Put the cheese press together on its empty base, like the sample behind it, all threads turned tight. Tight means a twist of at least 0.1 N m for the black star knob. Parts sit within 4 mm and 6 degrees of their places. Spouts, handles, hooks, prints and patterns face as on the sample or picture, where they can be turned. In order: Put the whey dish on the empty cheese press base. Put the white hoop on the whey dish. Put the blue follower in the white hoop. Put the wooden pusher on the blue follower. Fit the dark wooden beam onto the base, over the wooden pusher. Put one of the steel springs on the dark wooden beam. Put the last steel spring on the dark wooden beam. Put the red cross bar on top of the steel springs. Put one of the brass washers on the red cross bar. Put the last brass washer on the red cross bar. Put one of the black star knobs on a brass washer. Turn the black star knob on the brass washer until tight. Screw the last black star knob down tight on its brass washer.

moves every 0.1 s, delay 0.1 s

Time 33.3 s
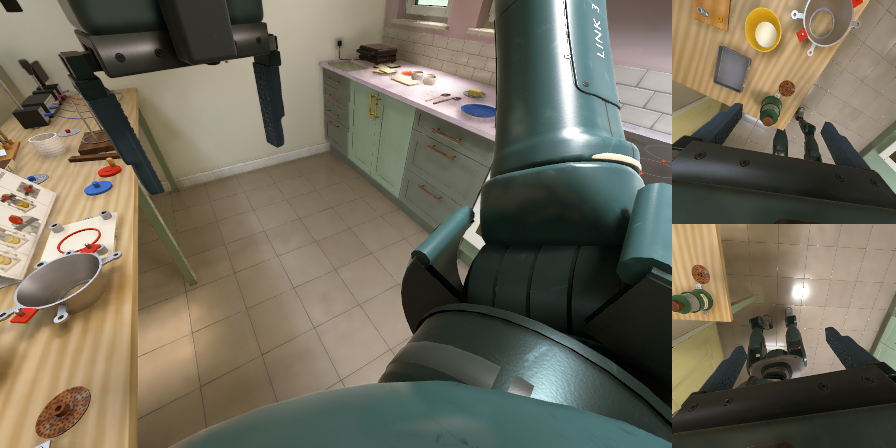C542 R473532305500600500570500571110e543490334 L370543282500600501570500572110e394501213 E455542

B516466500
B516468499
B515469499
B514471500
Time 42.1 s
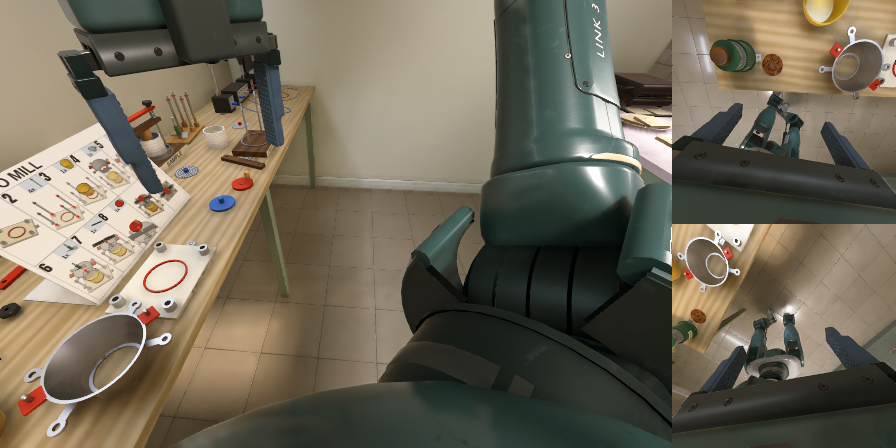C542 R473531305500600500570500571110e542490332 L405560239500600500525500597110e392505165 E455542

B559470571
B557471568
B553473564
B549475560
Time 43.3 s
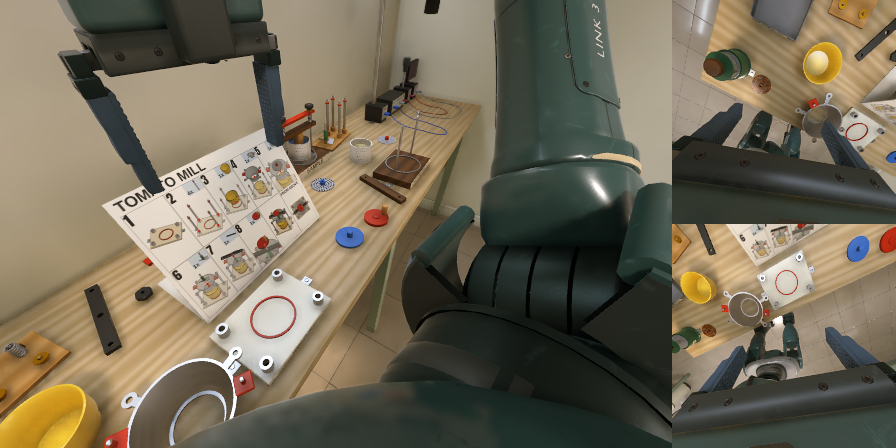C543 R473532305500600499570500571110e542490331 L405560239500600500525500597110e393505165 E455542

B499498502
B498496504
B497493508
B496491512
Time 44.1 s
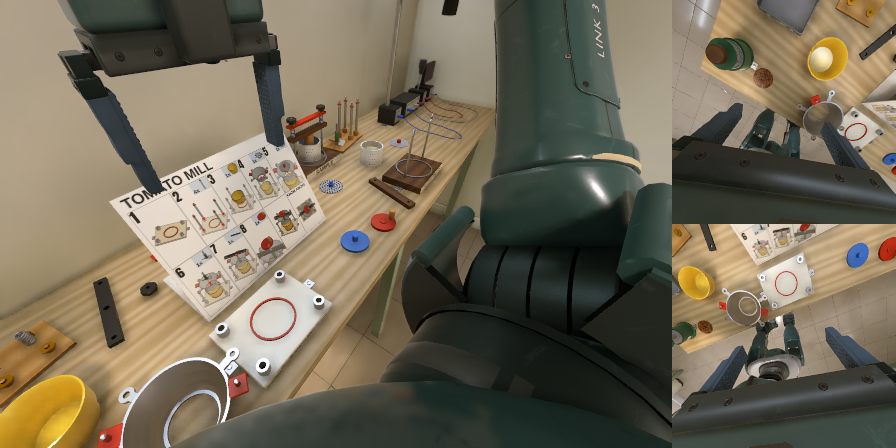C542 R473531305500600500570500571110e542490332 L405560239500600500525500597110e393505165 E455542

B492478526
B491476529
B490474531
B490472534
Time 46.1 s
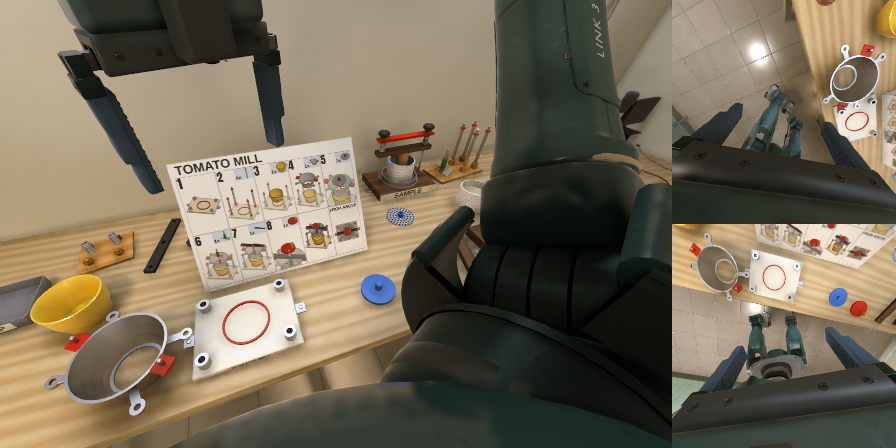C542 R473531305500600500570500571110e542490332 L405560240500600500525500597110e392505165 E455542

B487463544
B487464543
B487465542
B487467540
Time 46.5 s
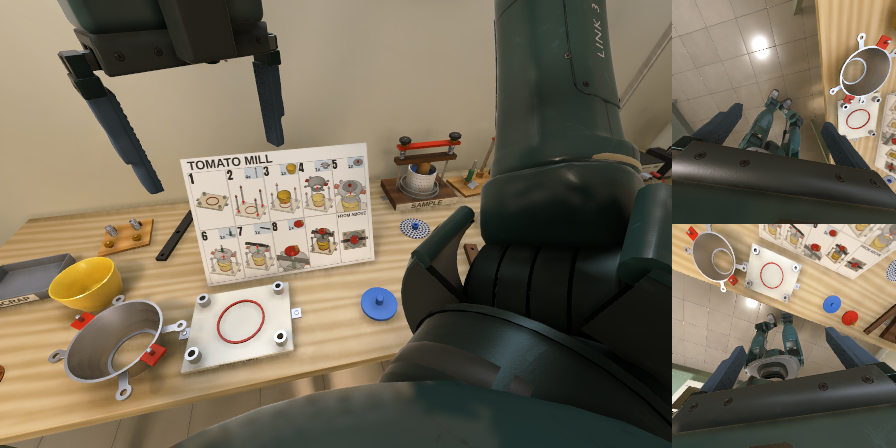C542 R473531305500600500570500571110e542490332 L405560239500600500525500597110e392505165 E455542

B488468538
B489470536
B490472534
B490474531
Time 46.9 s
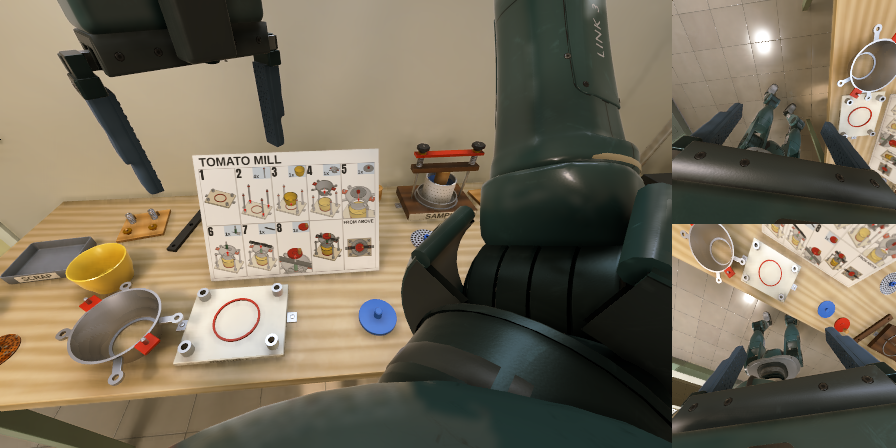C542 R473531305500600500570500571110e542490332 L405560239500600500525500597110e392505165 E455542

B490476528
B491478526
B493480524
B494483521
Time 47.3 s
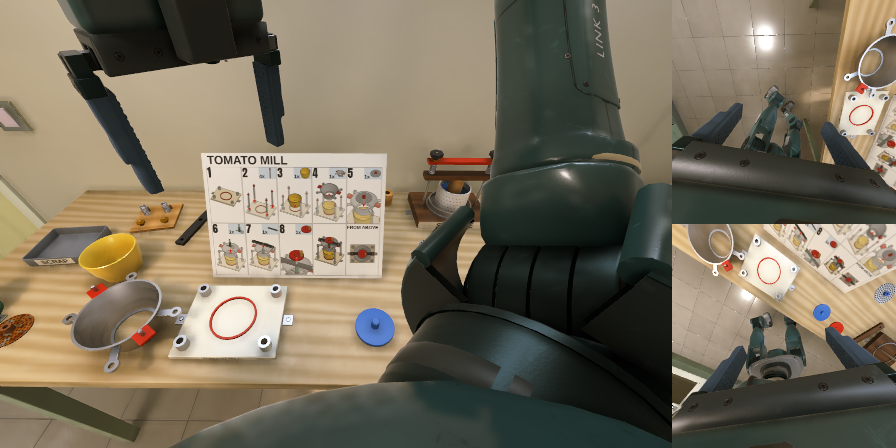C542 R473531305500600500570500571110e542490332 L405560239500600500525500597110e392505165 E455542

B494486517
B495488514
B496490511
B497493509
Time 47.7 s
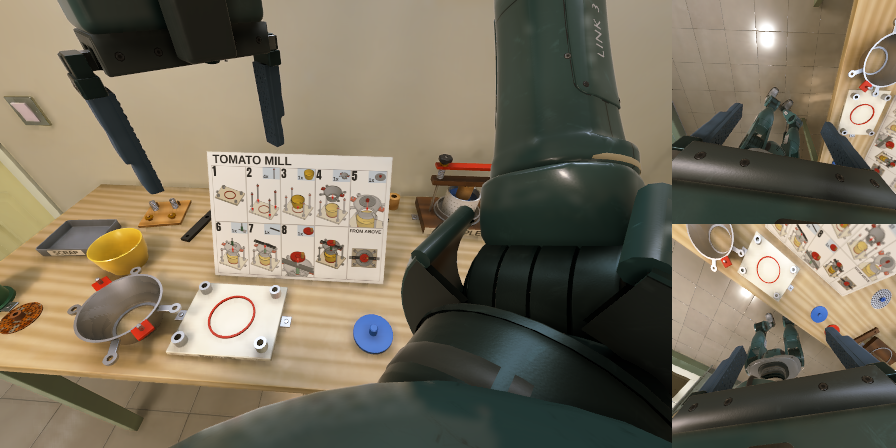C542 R473531305500600500570500571110e542490332 L405560239500600500525500597110e392505165 E455542

B498496505
hold
hold
hold
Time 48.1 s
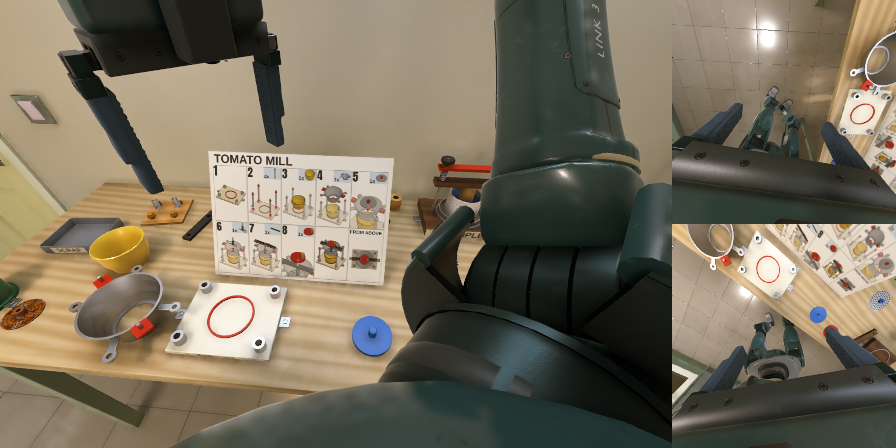C542 R473531305500600500570500571110e542490332 L405560239500600500525500597110e393505165 E455542

hold
hold
R503503509499503501460
R507507518498506502460
R509509523498508502460
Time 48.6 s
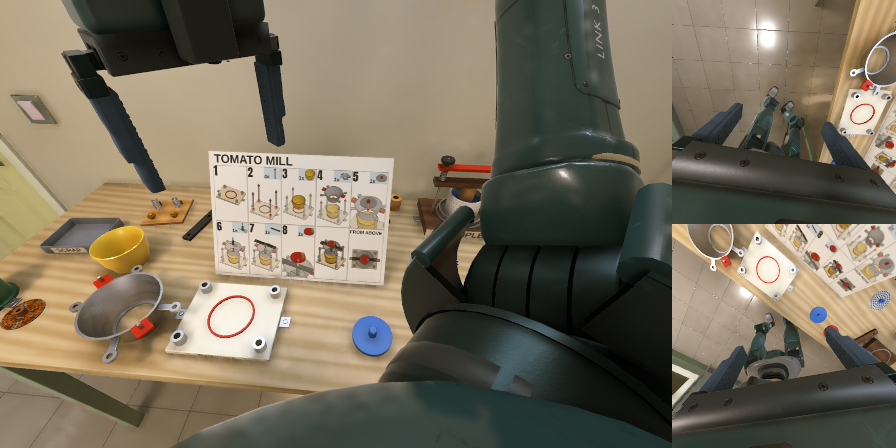C542 R474532308499600499573502569104e545493334 L405560240500600500525500597110e393505165 E455542

R509509524498509502460
R509509524498509502460
R509509525498509502460e519513505
R509508525497509502460e518512503
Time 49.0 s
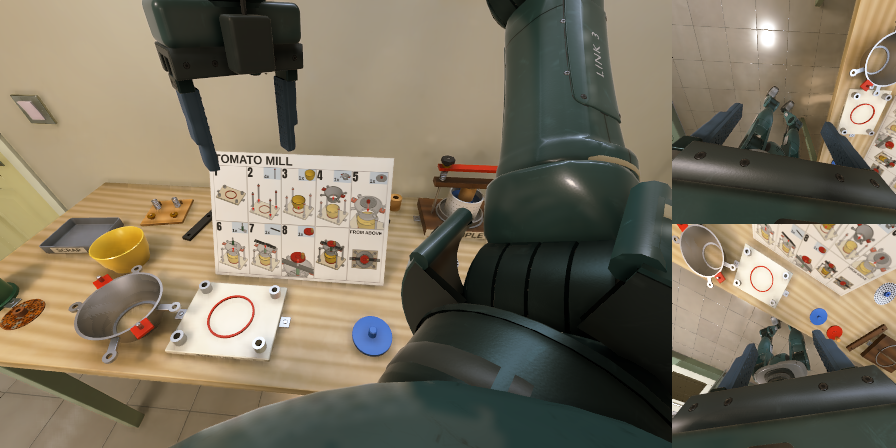C542 R478537318496600496581506558068e553500337 L405560239500600500525500597110e393505165 E455542

R509508525497509502460
R509509524498509502466
R509509524498508502500
R509509525497508502500
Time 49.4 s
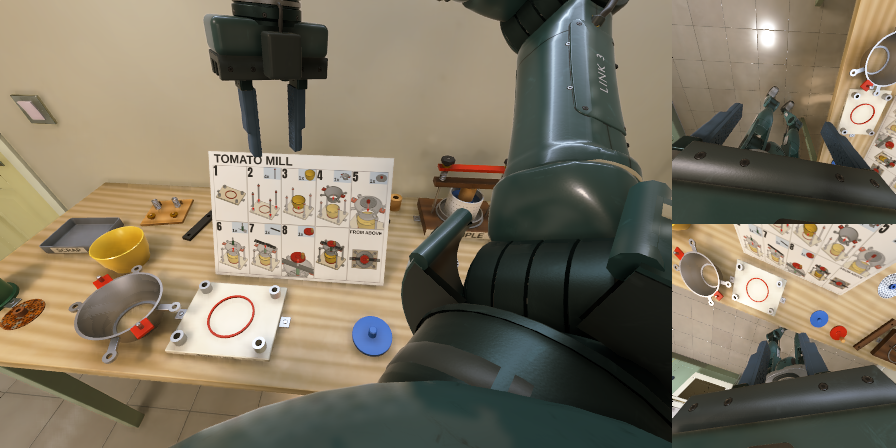C542 R482540329491599492588511546032e560506338 L405560239500600500525500597110e393505165 E455542

R509509525497509502500
R508509525497509501500
R508509525497509501500
R509509525497509502500
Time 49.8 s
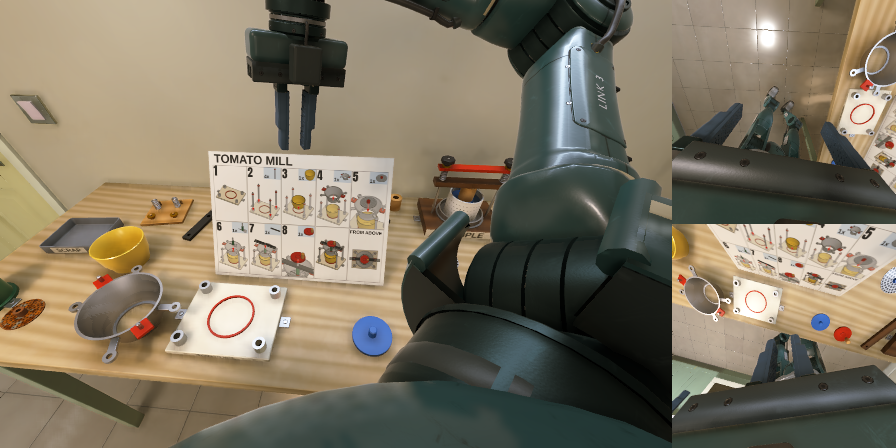C542 R485544341488599489593515533020e565513339 L405560239500600500525500597110e393505165 E455542

R509509525497509502500e510508499
R509509524497508501500
R509508524497508501500
R509509525497509501500
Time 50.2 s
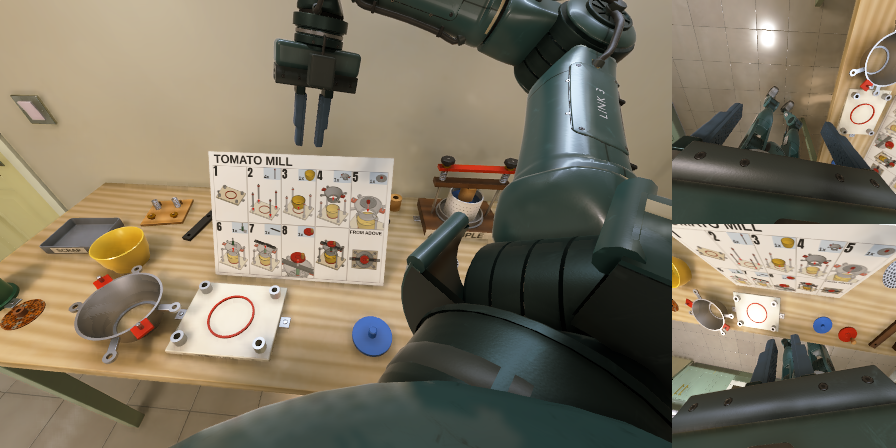C542 R490549352484598486596519520020e568517339 L405560239500600500525500597110e392505165 E455542

R509509525497509501500
R509509525496508501500
R509508525496508501500
R509509525496509501500
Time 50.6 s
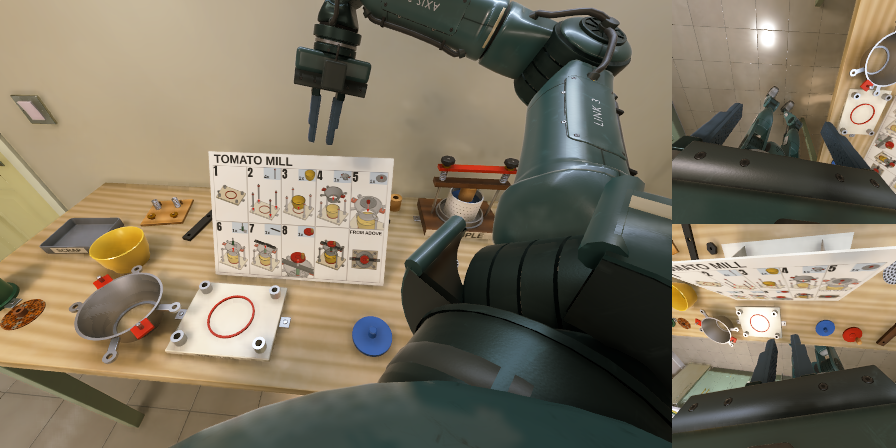C542 R494553363480596482598521506020e569520340 L405560239500600500525500597110e392505165 E455542

R509509525497509501500
R509509525497508501500
R509508525496508501500
R509509525496508500500e495499502
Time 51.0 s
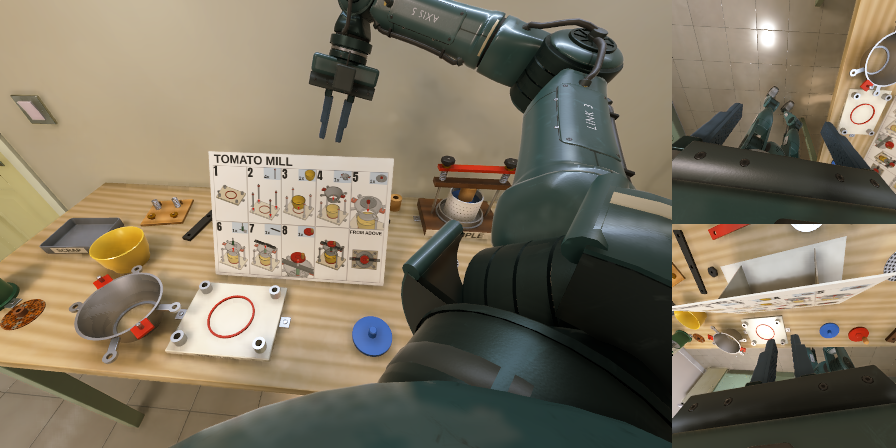C542 R498557374476595479597523492020e569522341 L405560239500600500525500597110e392505165 E455542

R509509525496509500500e494498502
R509510525496509501500
R509512525496509500500
R510515525495511500500
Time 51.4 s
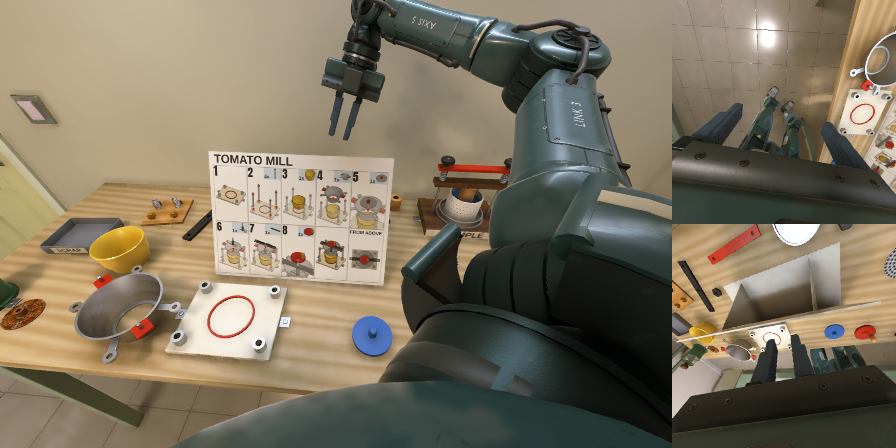C542 R502561385473593476595522477020e565522342 L405560239500600500525500597110e393505165 E455542

R511520524495513500500
R512526522495515500500
R512530519495516499500
R512534515495517499500
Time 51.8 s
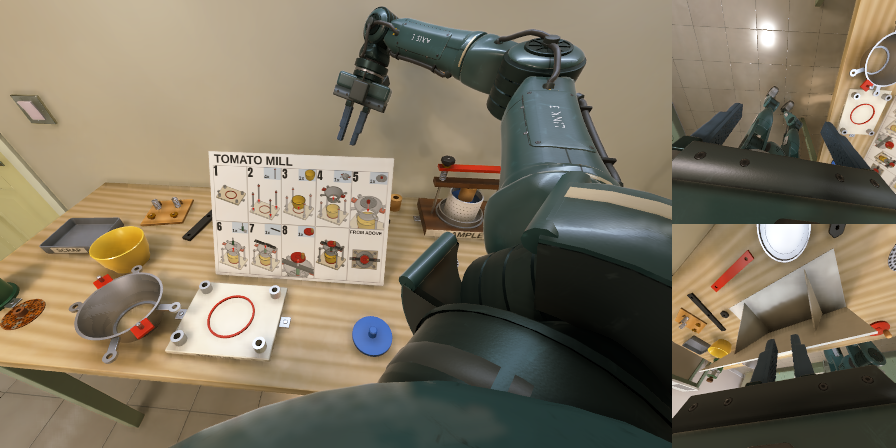C542 R507571395468591475588519457020e563526344 L405560239500600500525500597110e393505165 E455542

R511537510495518499500
R511538507496518499500
R511539505496517499500
R511539505495517500500
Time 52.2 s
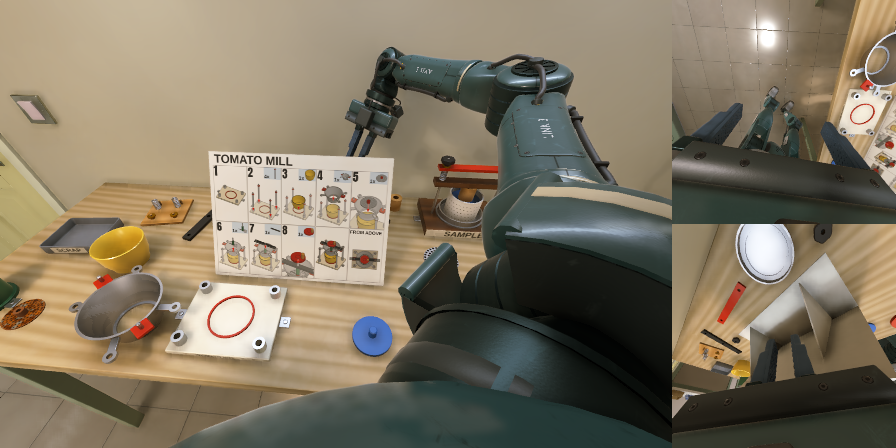C542 R512587399463590478573514434020e566532344 L405560239500600500525500597110e393505165 E455542

R511539506495517500500
R510539506495517500500
R510539505495517500500
R510538505495517500500
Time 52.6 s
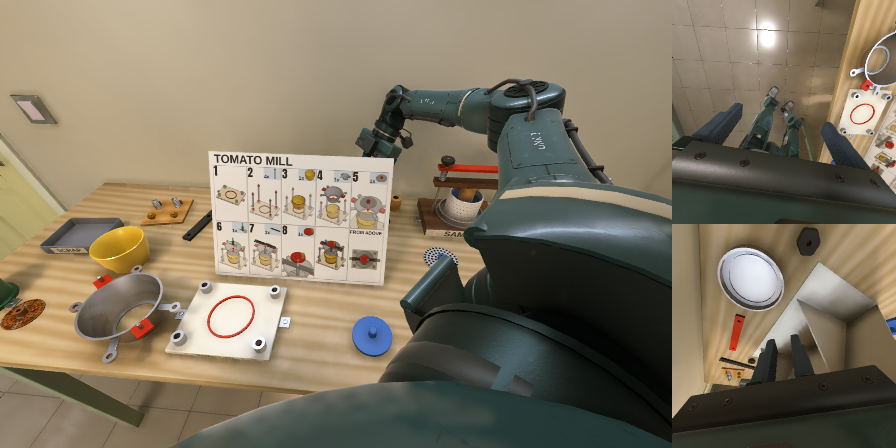C542 R517605402458589481554507416020e566538344 L405560239500600500525500597110e393505165 E455542

R510536505495516500500
R508529504496512500500
R506520503497509500500
R503510502498505500500
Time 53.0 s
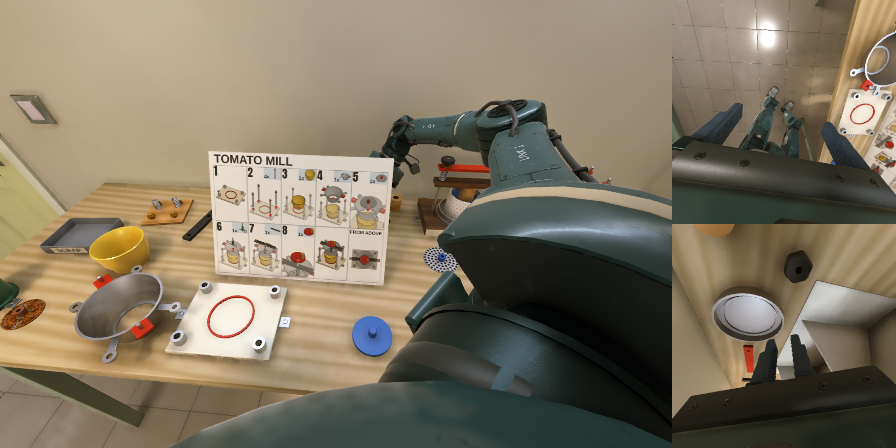C542 R521619404454588484535501406020e565544345 L405560239500600500525500597110e393505165 E455542

hold
hold
hold
hold
R497510498
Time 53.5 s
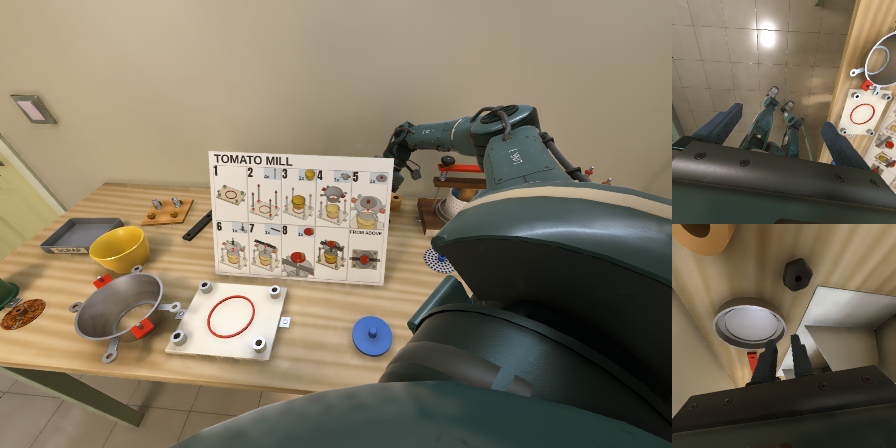C542 R521621404454587484532500405020e564544345 L405560239500600500525500597110e393505165 E455542

R494520496
R492524495
R491524496
R492520496
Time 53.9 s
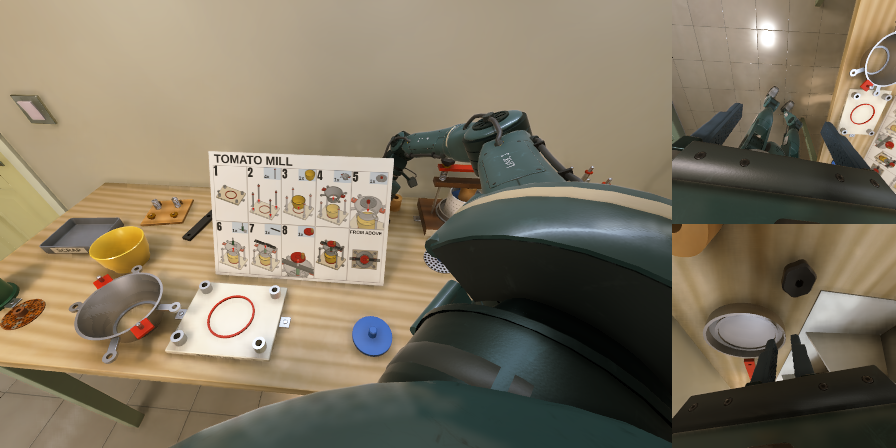C542 R518629402454587484532500405020e561548346 L405560239500600500525500597110e393505165 E455542

R492514497
R496507499
R499503500
hold
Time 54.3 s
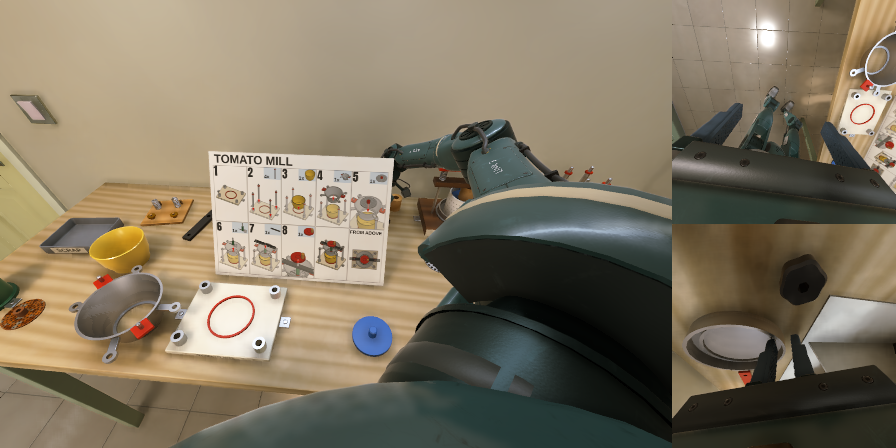C542 R516634401454587484532500405020e559550346 L405560239500600500525500597110e393505165 E455542

hold
R499499500500500500480
hold
hold
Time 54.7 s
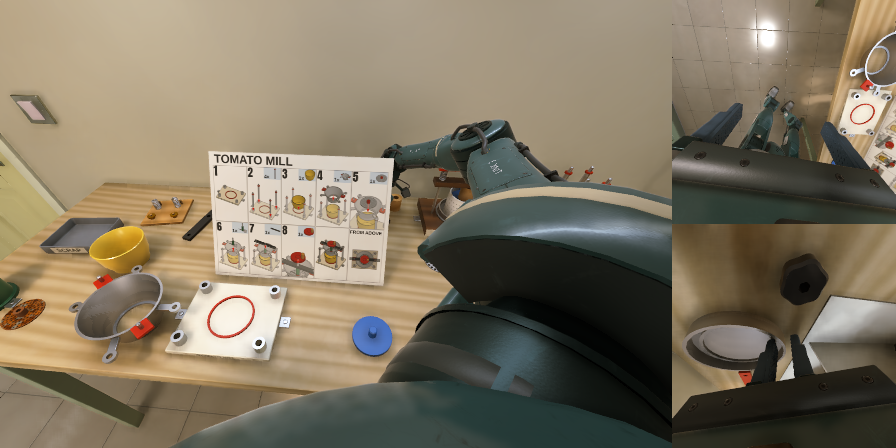C542 R516634401454587484532500405011e559550346 L405560239500600500525500597110e393505165 E455542

hold
hold
hold
R504492502
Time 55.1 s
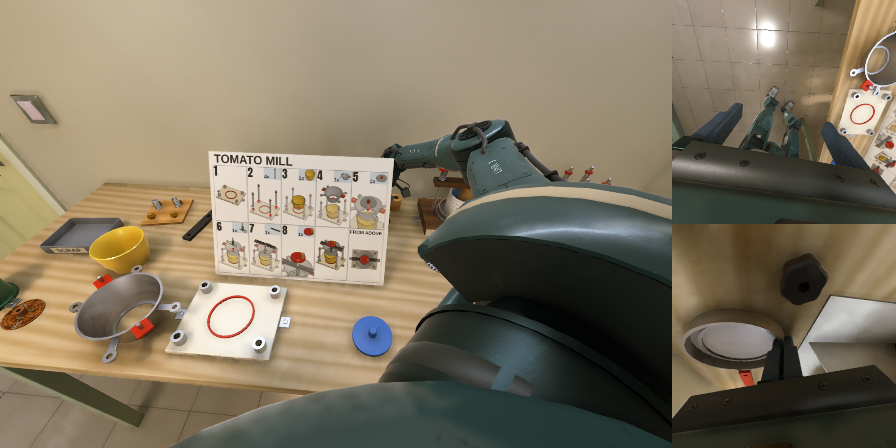C542 R516634401454587484532500405003e559550346 L405560239500600500525500597110e393505165 E455542

R508483503
R511478504
R512476504501499500500e509485498
R507472503501497500500e508486498
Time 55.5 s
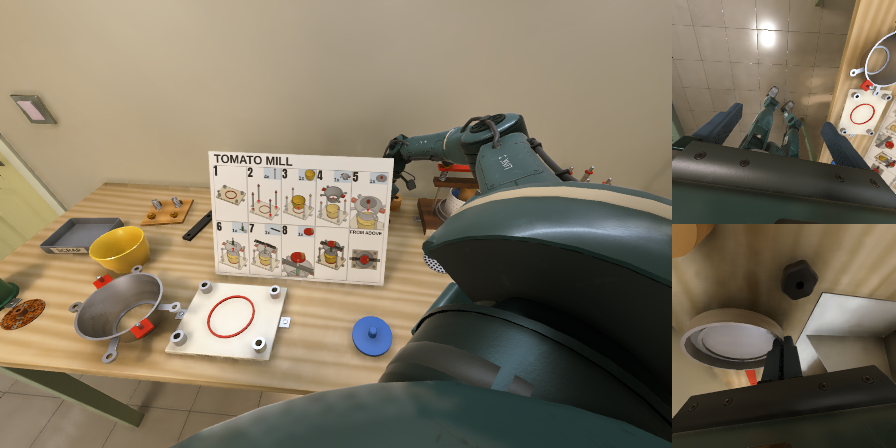C542 R520626403454588484532500405003e563545345 L405560239500600500525500597110e392505165 E455542

R501469500501495500500e509486497
R494467498502493500500
R490465497502492501500
R488465497502491501500
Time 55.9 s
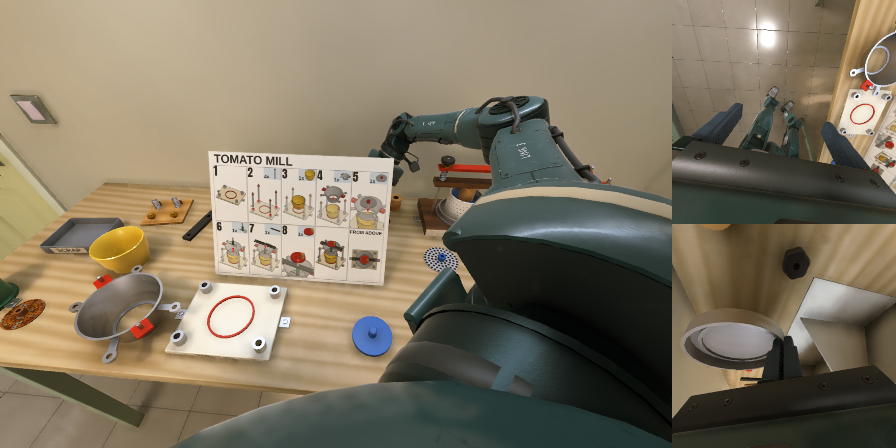C542 R518611402456588482541502409003e566540344 L405560239500600500525500597110e393505165 E455542

R488465497503491501500
R487465497503491501500
R488465497502491501500
R488466496502491501500
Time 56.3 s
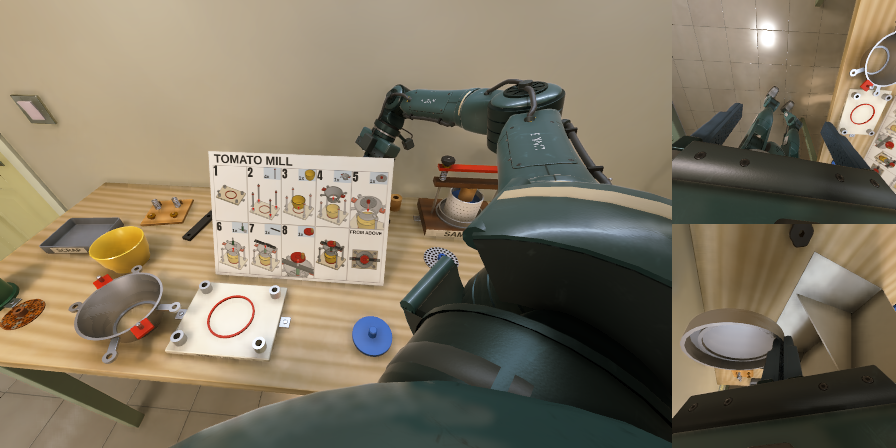C542 R513596401458588479554505416003e566535344 L405560239500600500525500597110e392505165 E455542

R488465497502491502500
R488465497502491502500
R488465497502491502500e491487502
R488465496502490501500e488484502
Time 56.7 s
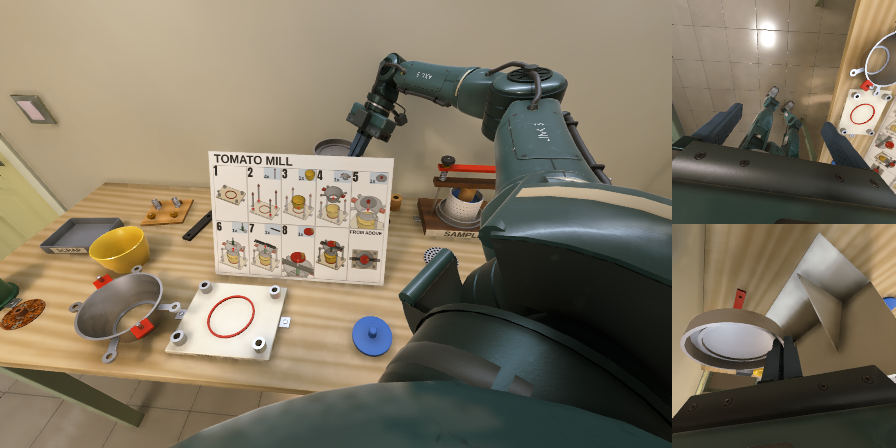C542 R508581399459588475565509424003e563530345 L405560239500600500525500597110e393505165 E455542

R488465496502491501500
R488466494502491501500
R488468491503491501500
R489472486504491501500
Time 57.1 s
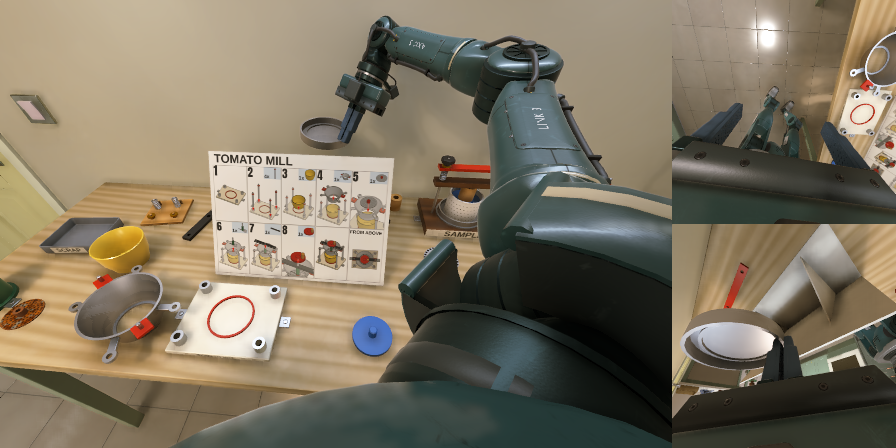C542 R502566397462588473575512434003e559524345 L405560239500600500525500597110e393505165 E455542

R490476482504491500500
R491482478505492499500
R492487475505493498500
R494491473505494498500
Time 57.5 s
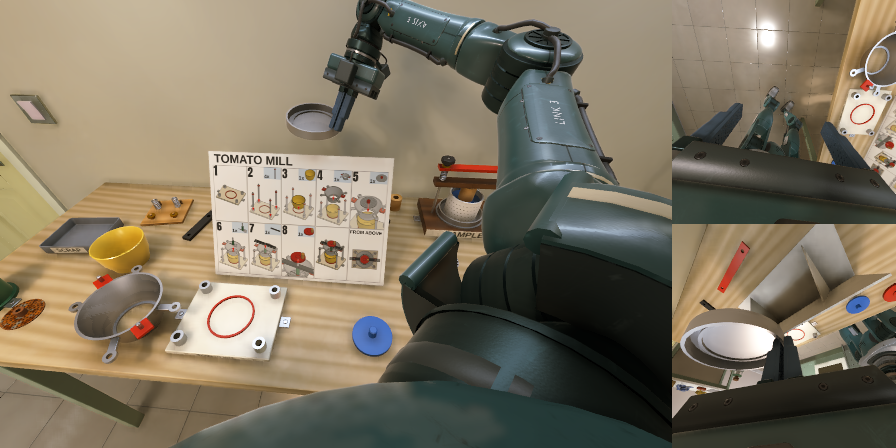C542 R498558387467591475582515445003e563522343 L405560239500600500525500597110e393505165 E455542

R495494473505494498500
R495496473505494498500
R495496474504495498500
R495496474504495498500e509497495
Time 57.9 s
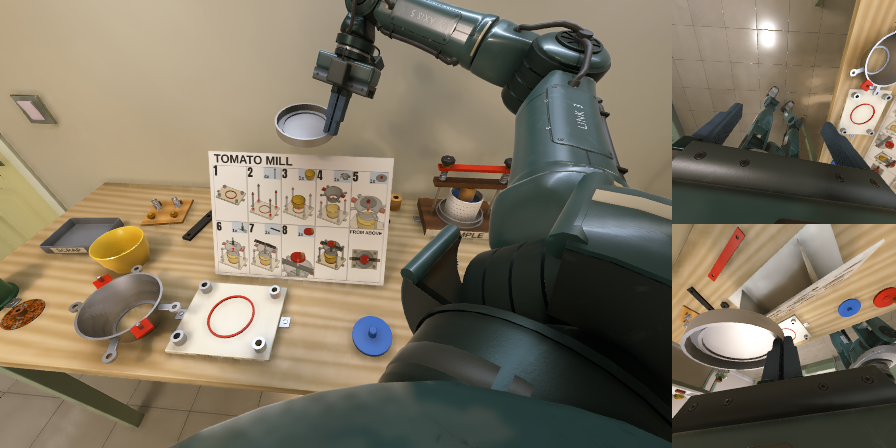C542 R496556375472594479587515454003e568522341 L405560239500600500525500597110e393505165 E455542

R496496473505494497500
R496496473505494497500
R495496473504495497500
R495496473504495497500
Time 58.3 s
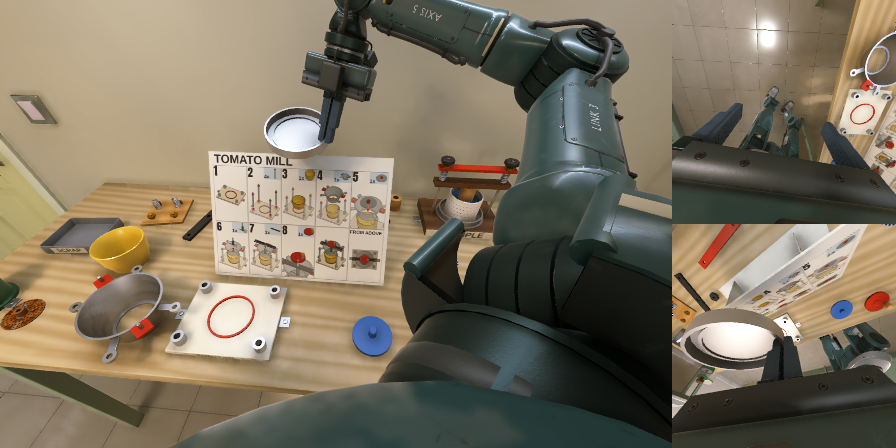C542 R494554364479596484592514462003e571521340 L405560239500600500525500597110e393505165 E455542

R495496474504494497500
R496496474504494497500
R496496474504495497500
R495496473504495497500
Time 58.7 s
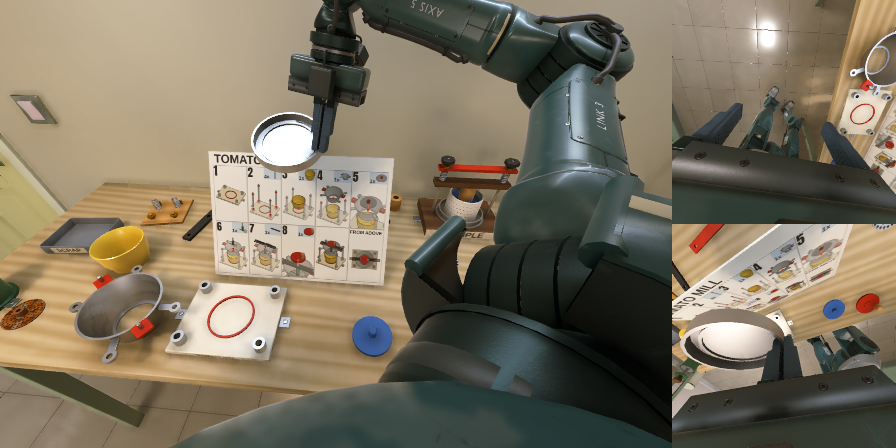C542 R492553352485598489595511471003e570520339 L405560239500600500525500597110e393505165 E455542

R495496473504494497500
R496496474504494497500e495488498
R496496474503494497500
R495496473503495496500
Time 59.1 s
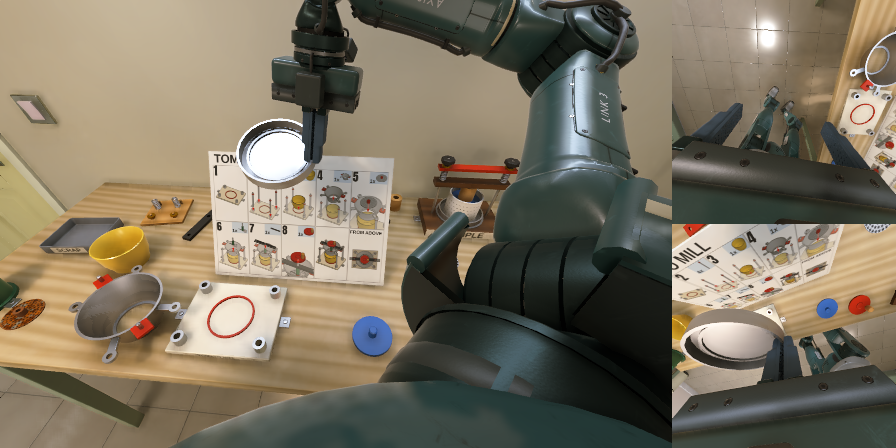C542 R490551340491599493598508480003e568515339 L405560239500600500525500597110e393505165 E455542

R495496473504495496500
R495496474504494496500
R496496475503494497500
R497496478502495497500
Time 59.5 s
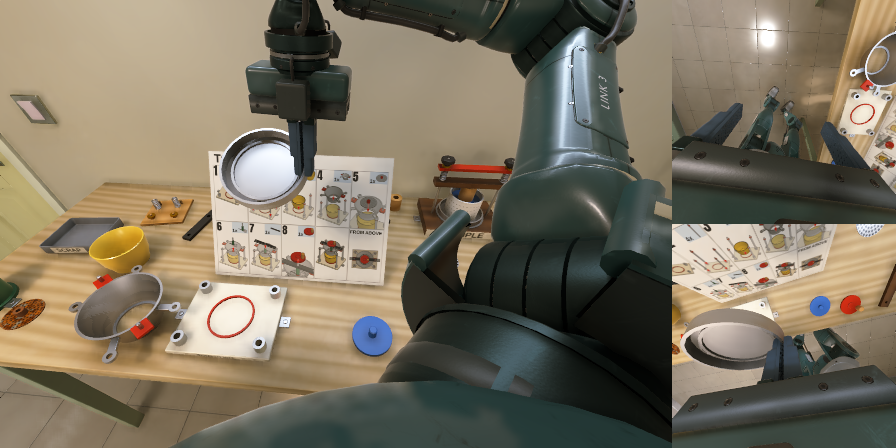C542 R488549328498600499599502489003e563509339 L405560239500600500525500597110e393505165 E455542

R497497482502497498500
R498498490501498499500
hold
hold
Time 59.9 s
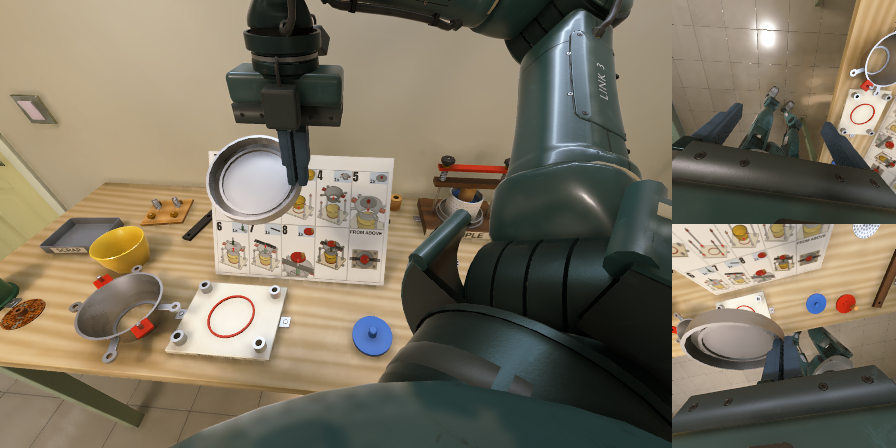C542 R487549324500600500600500493003e560507338 L405560239500600500525500597110e393505165 E455542

hold
hold
B502500494
B504500485
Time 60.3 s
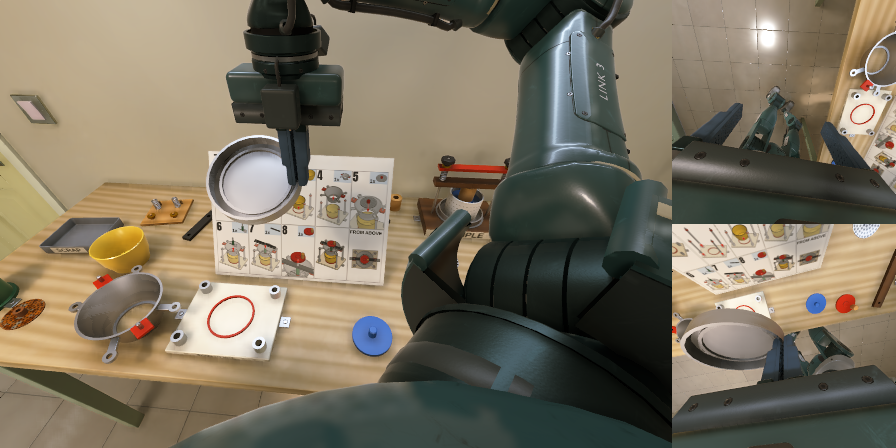C542 R487549324500600500600500493003e560507339 L405560240500600500525500597110e393505165 E455542

B507500474
B510500464
B513500454
B515500446
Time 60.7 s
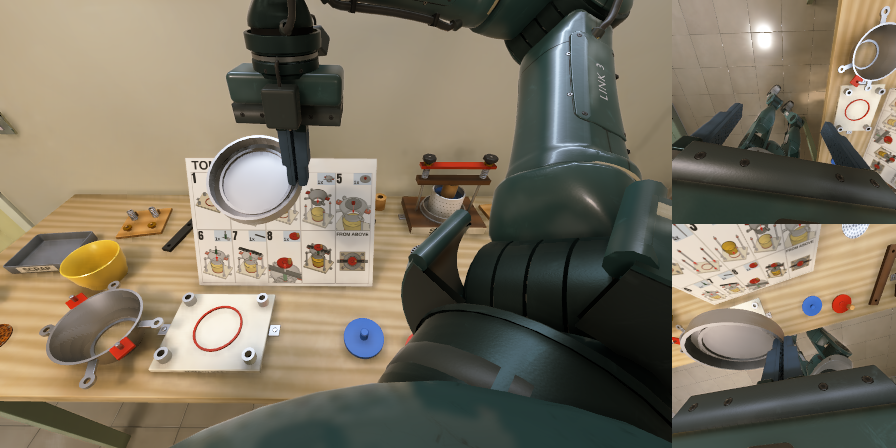C542 R487549324500600500600500493003e560507339 L405560240500600500525500597110e393505165 E455542

B517500439
R500500500 B519500433
B520499428
B521499424
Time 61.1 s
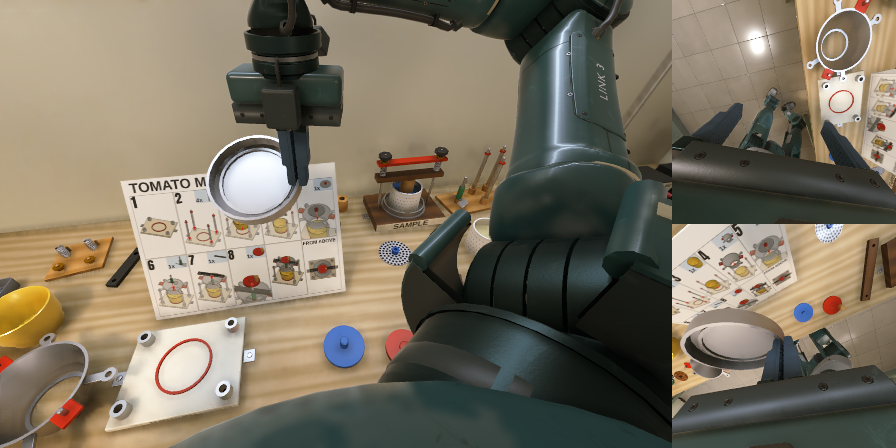C542 R487549324500600500600500493003e560507339 L405560240500600500525500597110e393505165 E455542

B521499422
B522499422
B521499424
B520500426
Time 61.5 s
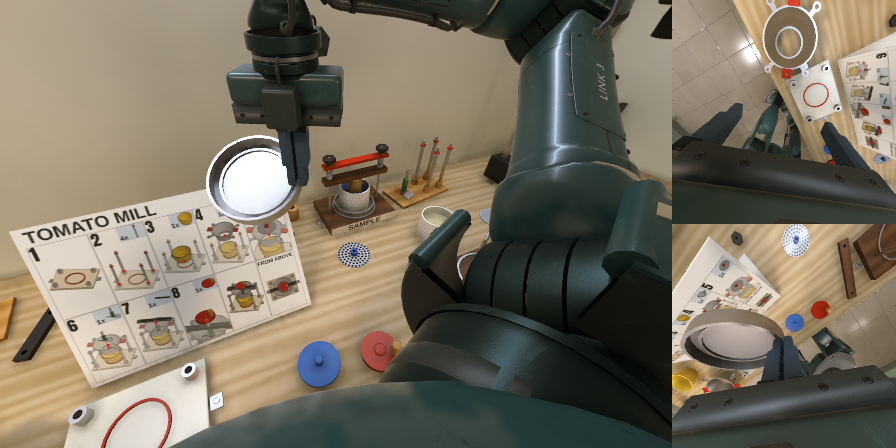C542 R487549324500600500600500493003e560507338 L405560239500600500525500597110e393505165 E455542

B519500430
B518500435
B516499442
B514499450
